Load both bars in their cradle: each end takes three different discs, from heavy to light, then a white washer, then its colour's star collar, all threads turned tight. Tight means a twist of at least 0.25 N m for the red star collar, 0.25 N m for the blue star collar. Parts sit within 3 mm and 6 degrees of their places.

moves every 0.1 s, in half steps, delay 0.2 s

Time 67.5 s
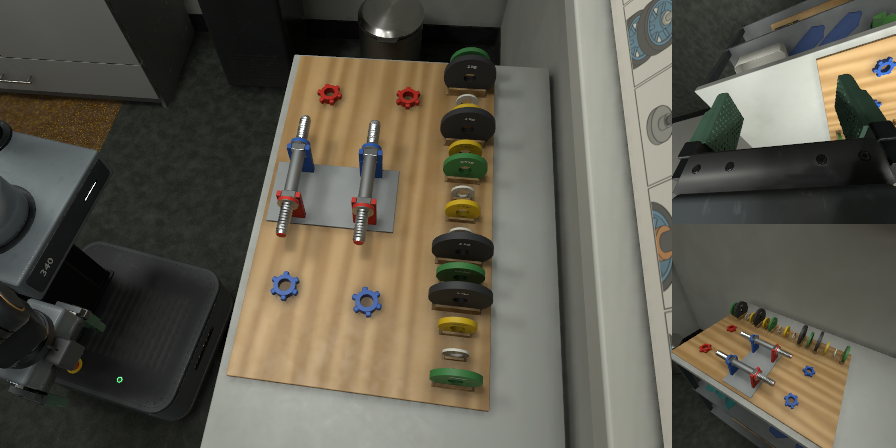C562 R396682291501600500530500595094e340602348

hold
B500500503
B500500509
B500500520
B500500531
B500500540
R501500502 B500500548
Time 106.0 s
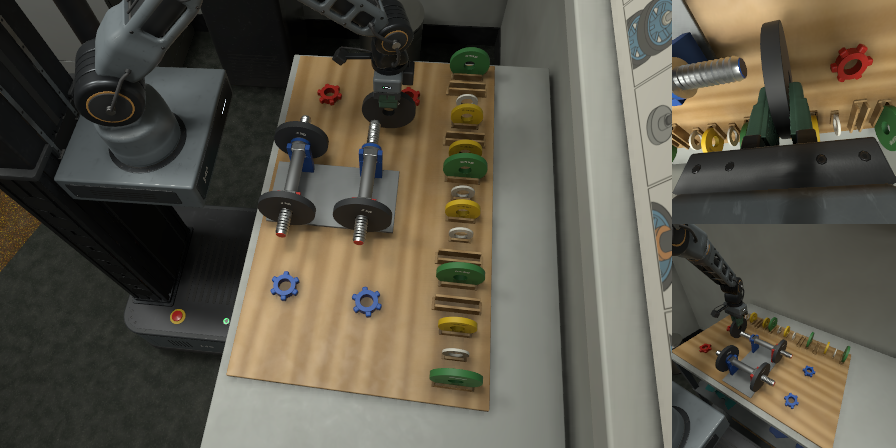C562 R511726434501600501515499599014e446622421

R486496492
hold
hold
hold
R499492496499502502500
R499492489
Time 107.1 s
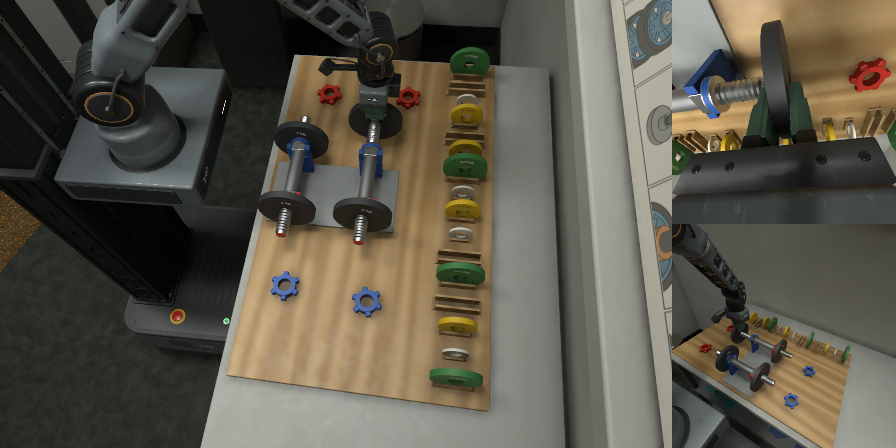C562 R505726428500600501516500599014e443619418

R499492496
hold
hold
R497494489
R496494478
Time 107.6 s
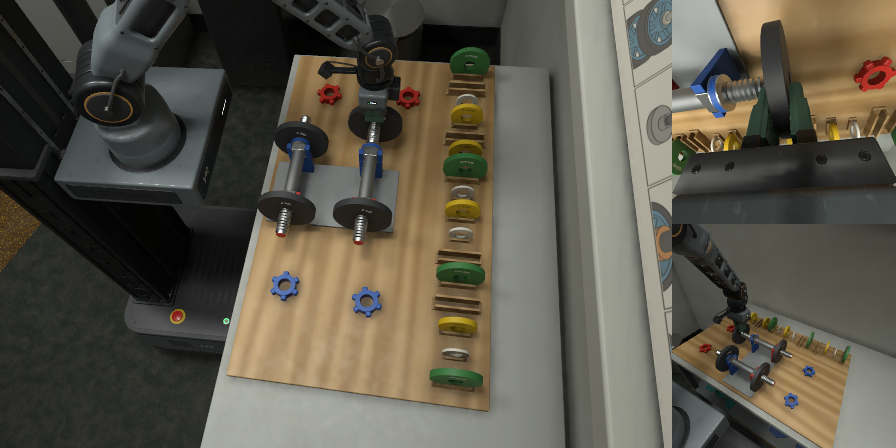C562 R505726426500600500516500599014e443618417

R495494467
R493494462
R492494458
R492492458
R494492465
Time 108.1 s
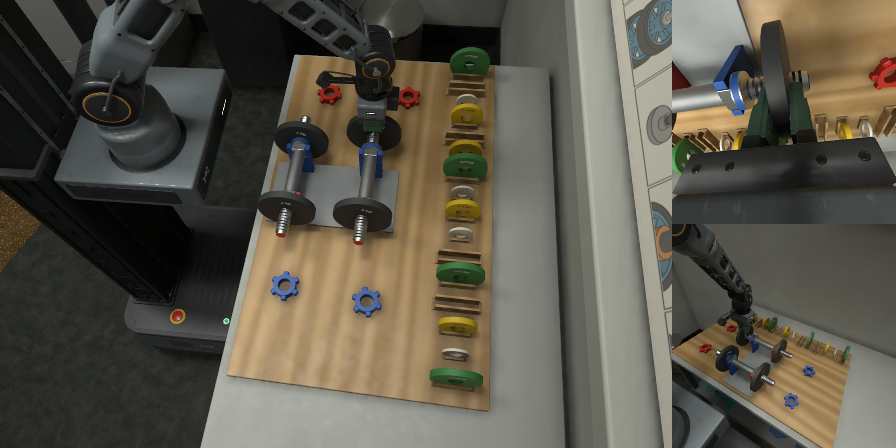C562 R503726419500600500516500599014e442618414

R495494474
R498494485
R498500491500500500510
R499498496
hold
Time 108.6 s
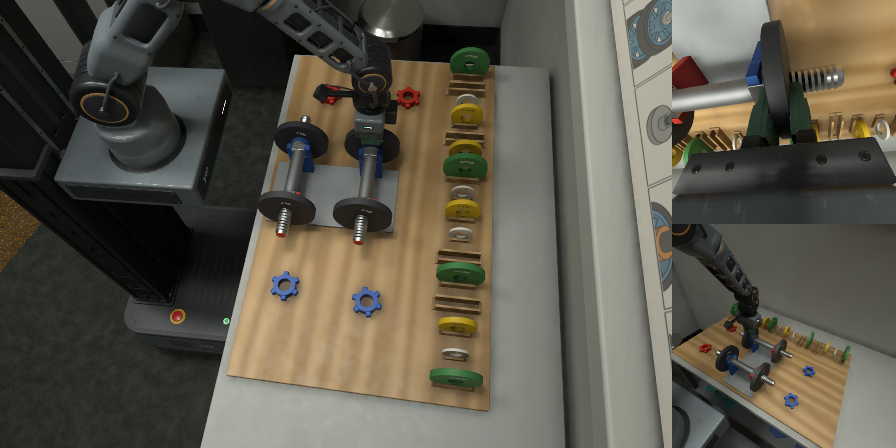C562 R503726412500600500516500599014e442617411

hold
hold
hold
hold
hold
R500490500
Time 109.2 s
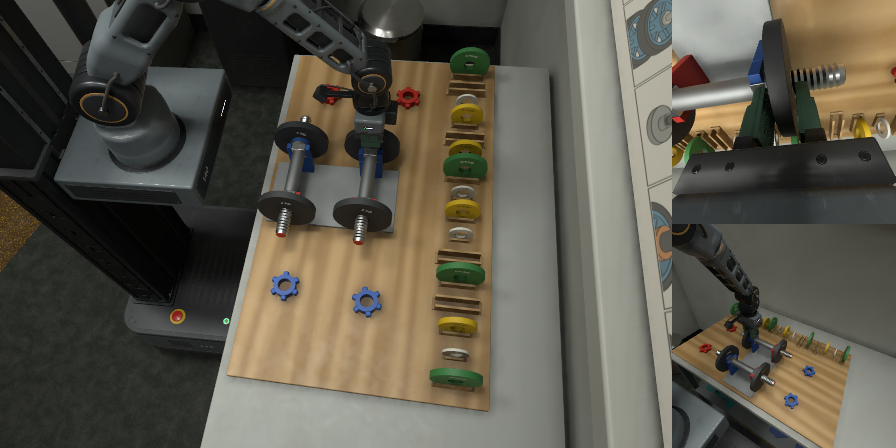C562 R503726411500600500516500599024e441617410

R500478500
R500460500499500498500
R502450499
R520456498
R542470492500500500512
R578490484500500500500
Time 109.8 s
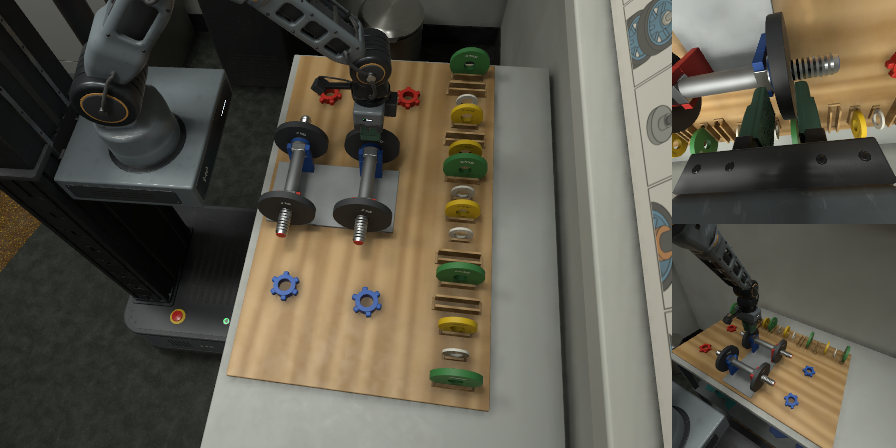C562 R503719411501600500516500599024e438614411

R604502479501500498500
R622516476
R626526476499500496500
R618538477
R609544479500500494500
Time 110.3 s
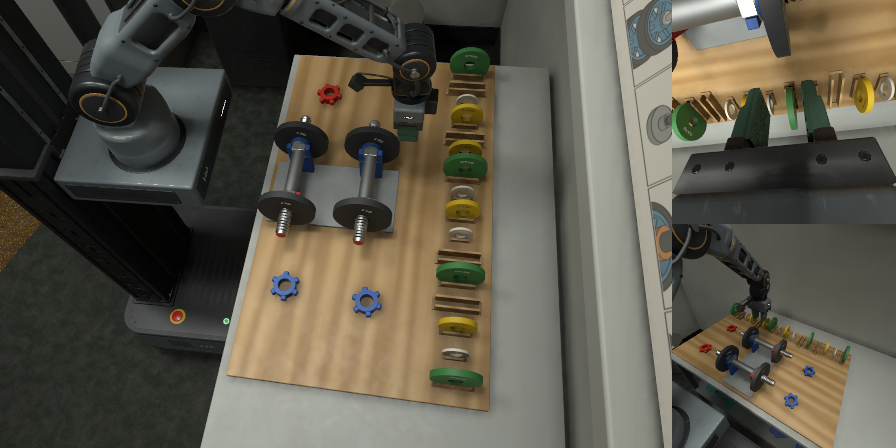C562 R523716407501600500516500599036e449624409

R584554484500500494500
R558562488500500494500
R531562495
R516556496499500496500
R507544498
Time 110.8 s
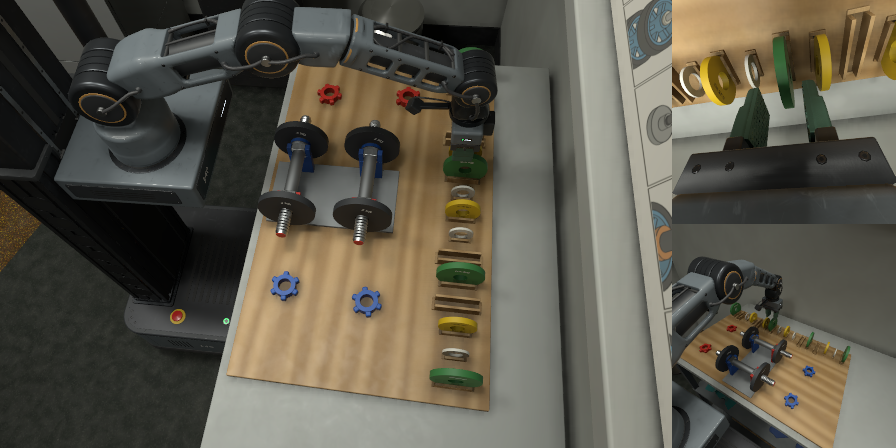C562 R547728402505600500516499599036e464653406

R502528499499500498500
R500514500
hold
hold
hold
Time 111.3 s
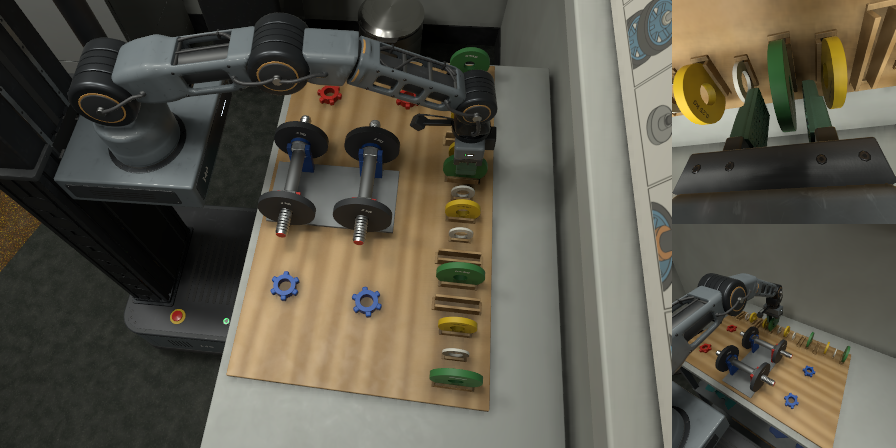C562 R549738402507600499516500599036e466661406

R500498500500500500464
hold
hold
hold
hold
hold
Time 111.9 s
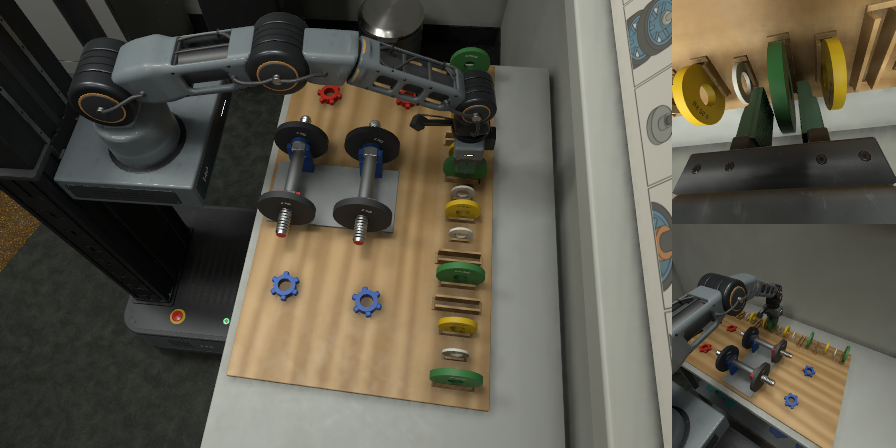C562 R549738402507600499515500599027e466661406

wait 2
R500496500
R500488500
R499472502
R499450504500500500500
R492430514501500502500
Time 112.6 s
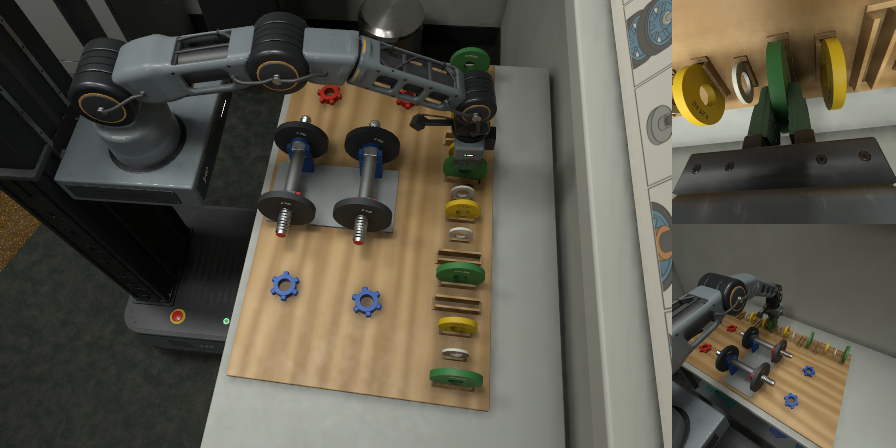C562 R549738402507600499515500599012e466660406

R479422533
R464426552499500502500
R439440565499500502500
R418458569501500504500
R401474572
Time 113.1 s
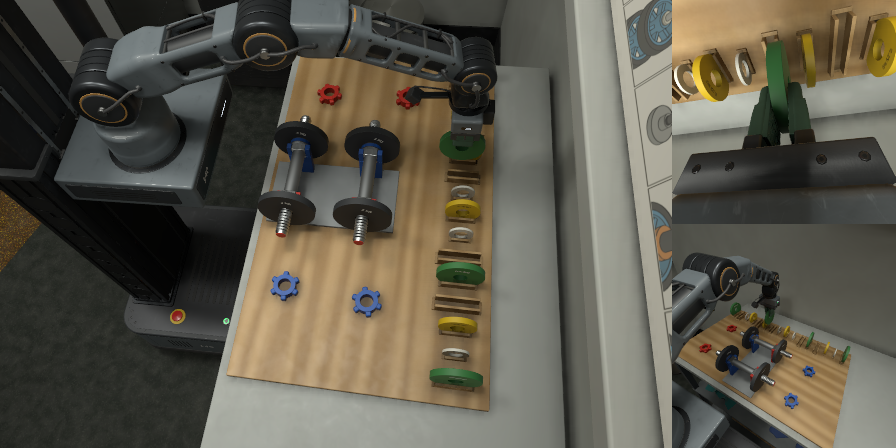C562 R545722408505600500516500599012e462646409

R396488569501500504500
R390500565501500504500
R396512554501500504500
R410528535501500504500
R432538517
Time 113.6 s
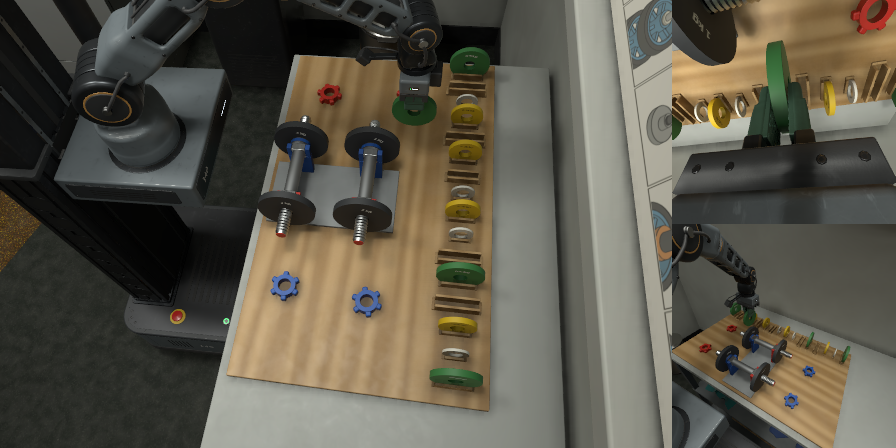C562 R521717426503600500516500599012e447623417

R456540501
R477534493
R488524490
R496514493
hold
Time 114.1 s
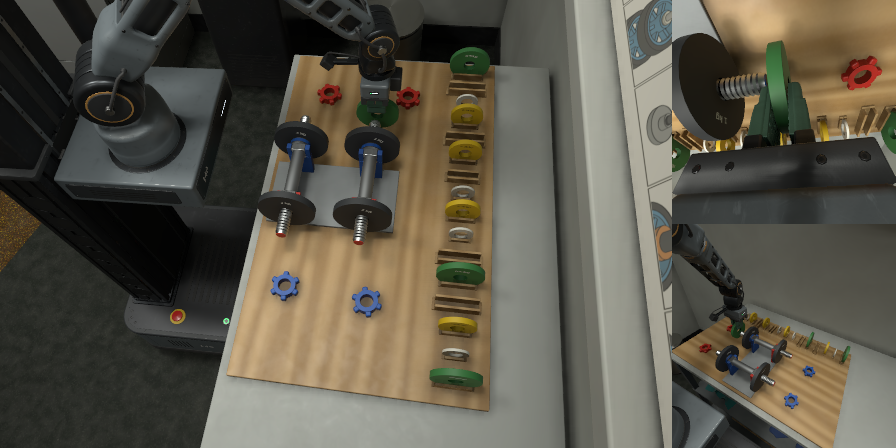C562 R506726431501600500516500599012e443619420

hold
hold
hold
R500496494501500502500
R499496489
R500498487
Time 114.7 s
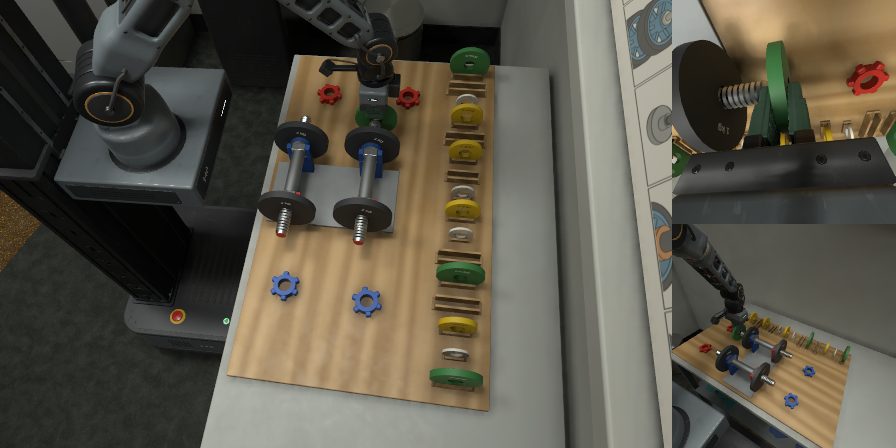C562 R505728430501600500516500599012e444620419

R497498489
R497496489
R497496489
R499498489
R499498489
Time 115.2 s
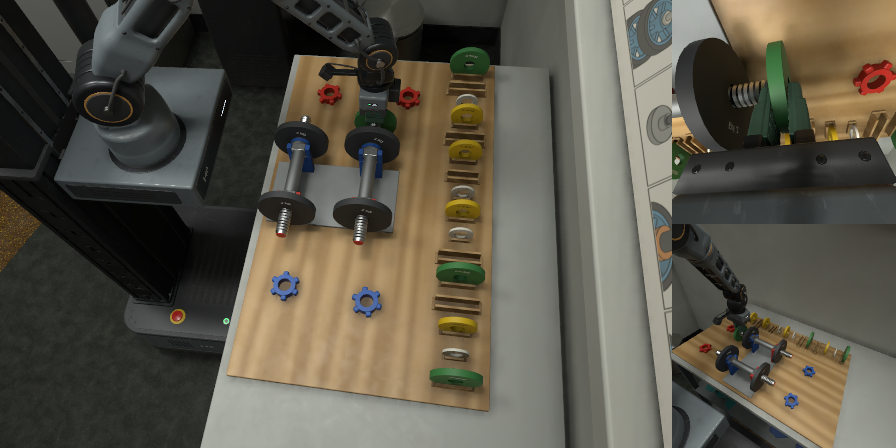C562 R505728427499600501516499599012e444620418

R499496489
R499496489
R499496489
R497496489
R498496487
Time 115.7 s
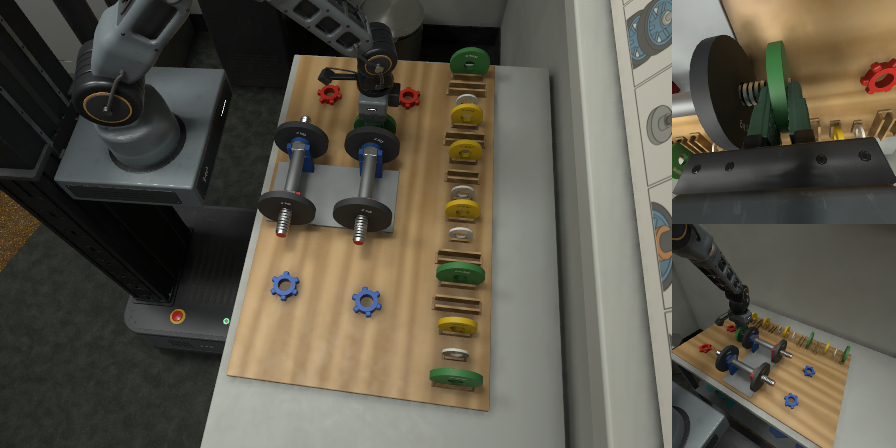C562 R504728424499600501516499599012e444619416

R498498487
R499498489
R499496489
R499496489
R498500491500500500510
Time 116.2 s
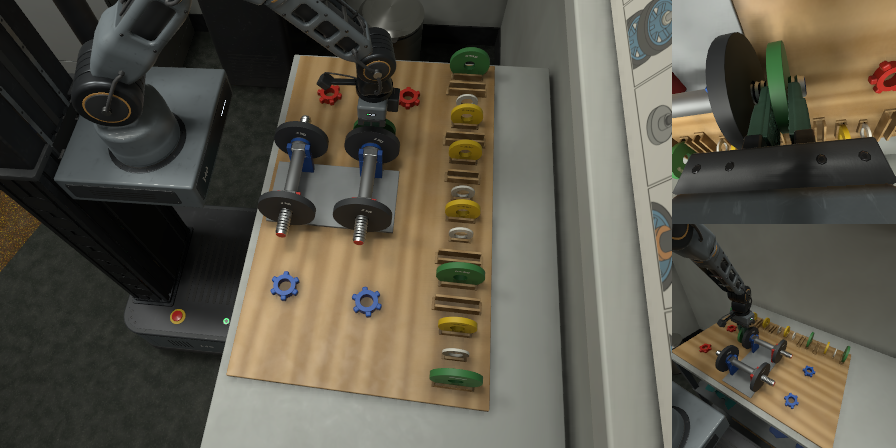C562 R504728421499600501516499599012e444619415

R499500496500500500506
hold
hold
hold
R499500498
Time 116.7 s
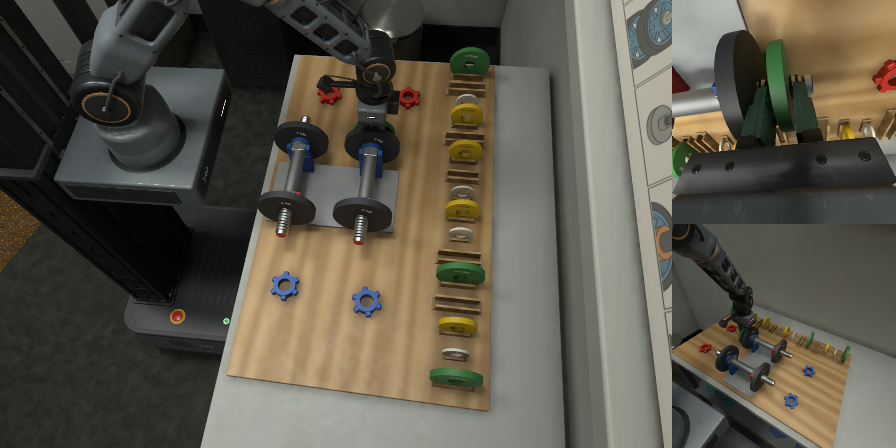C562 R504728419499600501516499599021e444619414

hold
hold
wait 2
R500490500
R500478500499500498500
R500462500
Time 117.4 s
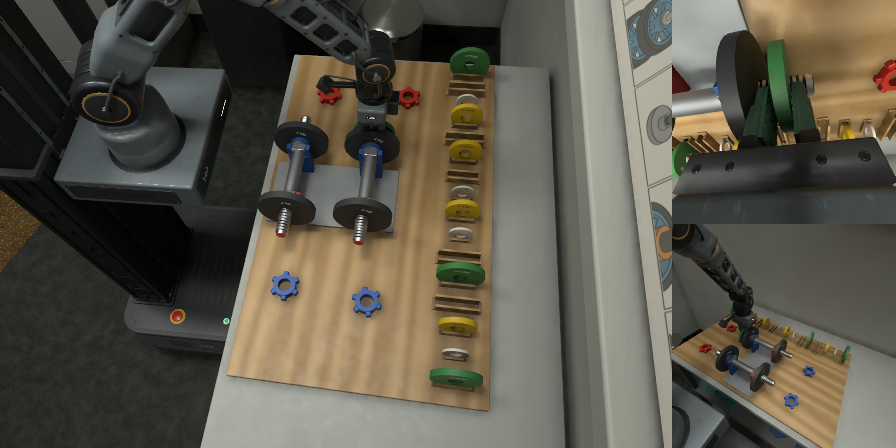C562 R504728419499600501516499599018e443619414

R504454501499500498500
R521458506501500498500
R542472513501500498516
R573490514
R602508510
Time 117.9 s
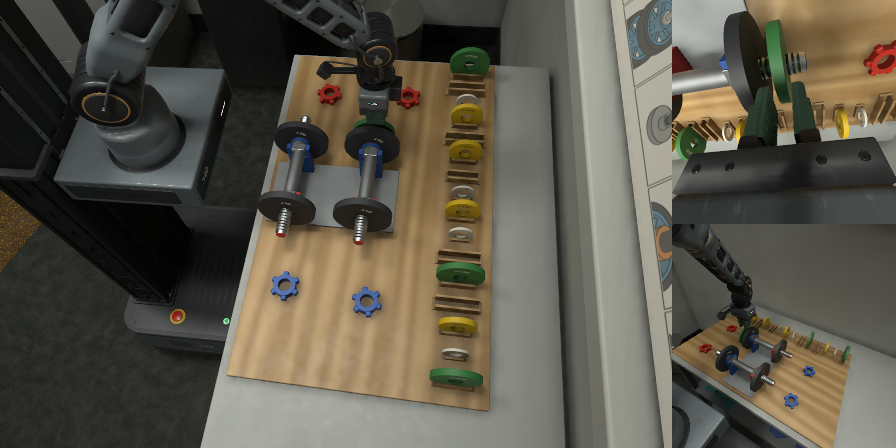C562 R506718420502600500516499599018e439615414

R616526497499500498500
R620536484499500496500
R614544474500500494500
R607550470500500492500
R588554472498500491500
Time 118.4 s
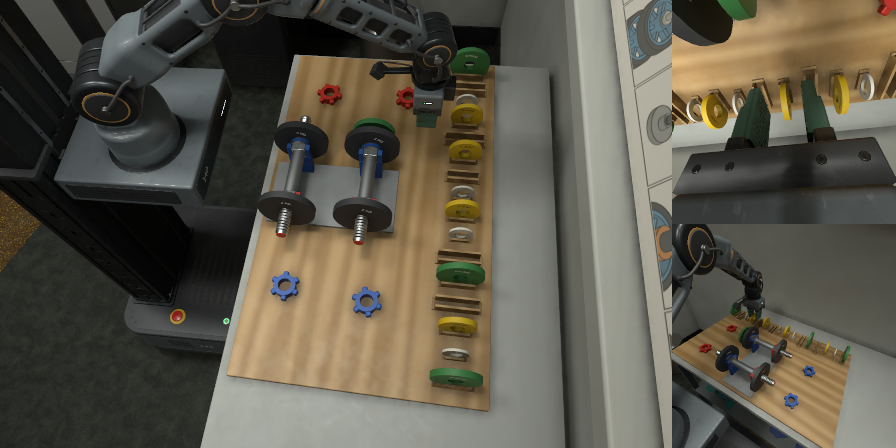C562 R533723419503600500516500599034e454632415

R567554478498500491500
R541554487
R519550493500500494500
R507538498
R502524499
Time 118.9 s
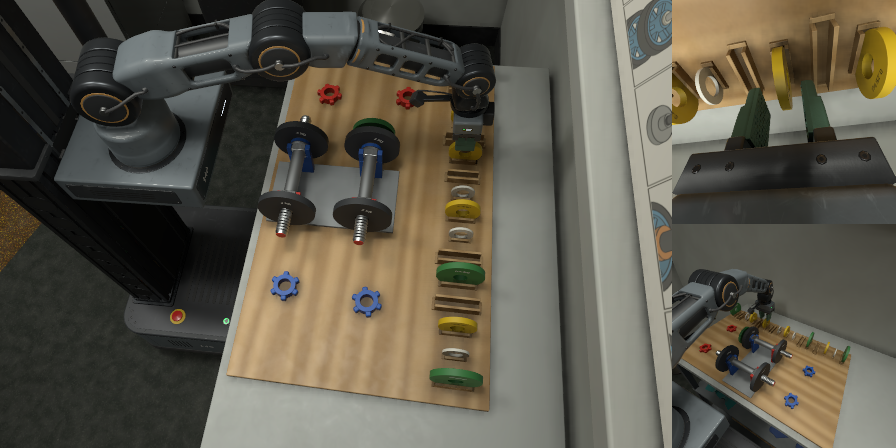C562 R551736414508600499516499599034e466659412

hold
hold
R500500500
hold
hold
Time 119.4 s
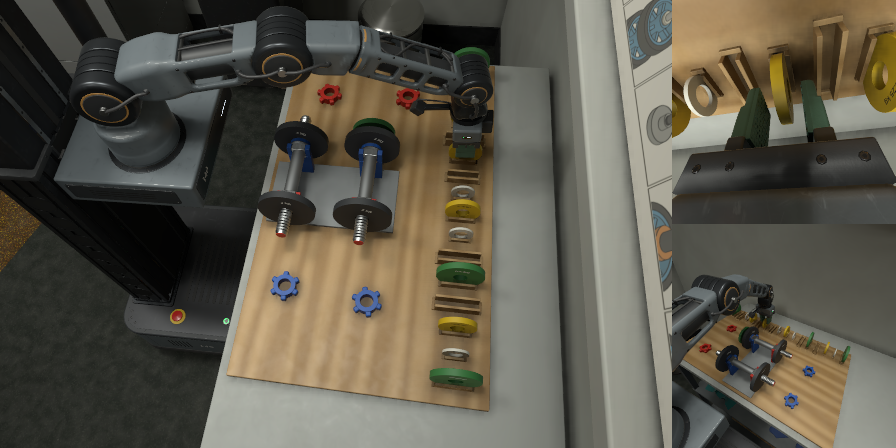C562 R551741414510600499516499599034e466663412

R500500500500498500466
hold
R500500500500500500500
hold
hold
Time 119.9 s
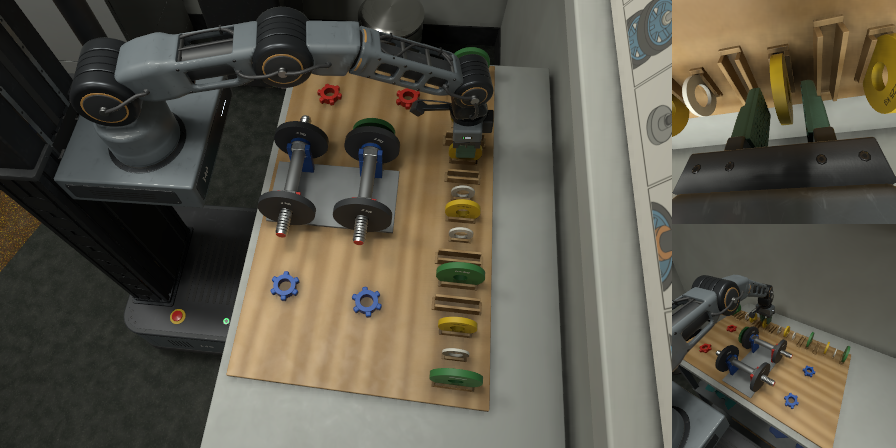C562 R551741414510600499515499599032e466663412

hold
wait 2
R500498500
R500490500
R498480499
R495468503501500504500
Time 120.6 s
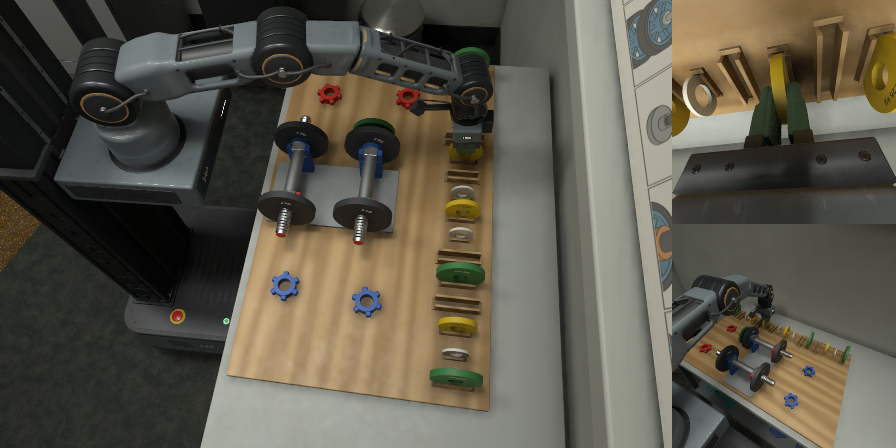C562 R551741414510600499515499599010e466663412

R488462507500500506500
R465460519502500509500
R438464531501500511500
R414468543502500509500
R398476547500500506500
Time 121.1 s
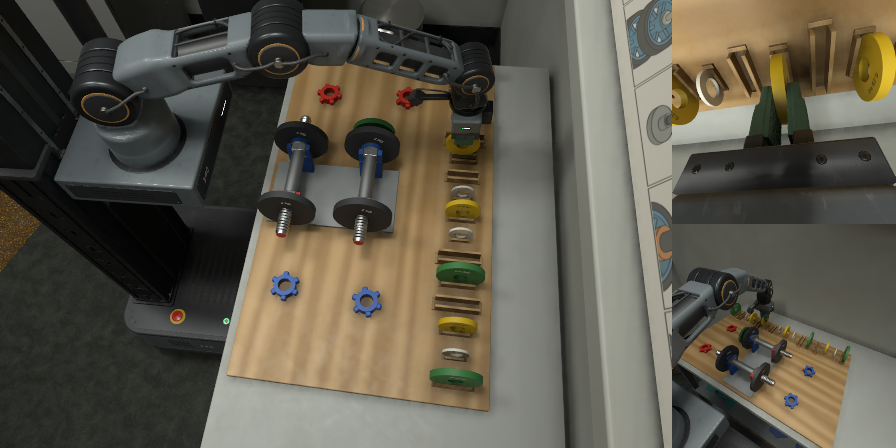C562 R549735415507600499515500599010e465656413

R391482544501500504500
R390488540
R400494533
R413496524
R431498513
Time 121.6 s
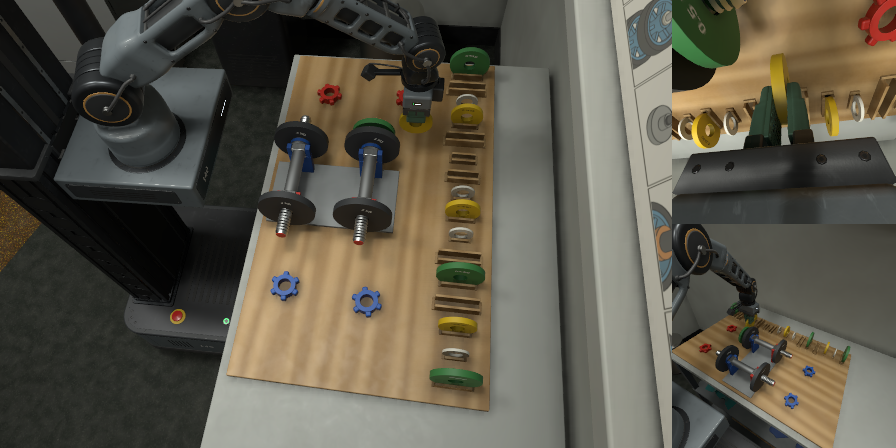C562 R523728427501600500515500599010e453631418

R448500505
R463500497
R477500493499500502500
R487500494
hold
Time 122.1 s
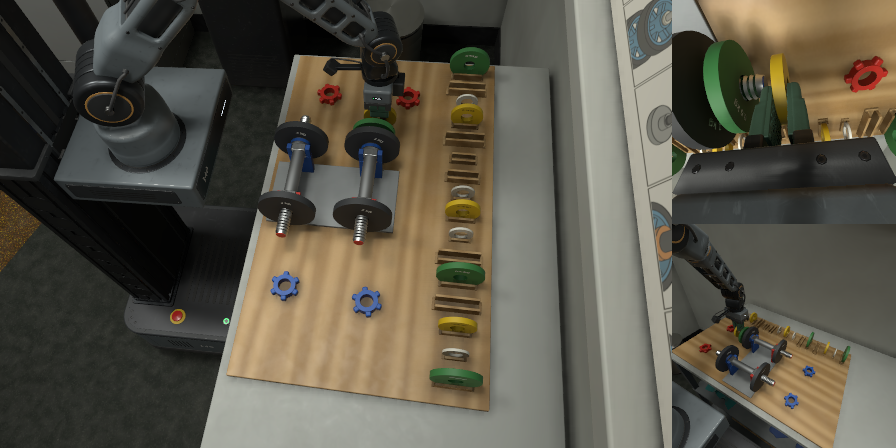C562 R507728430501600500515500599010e445621420

hold
hold
R501500496
R500498492
R499498489
R497498489
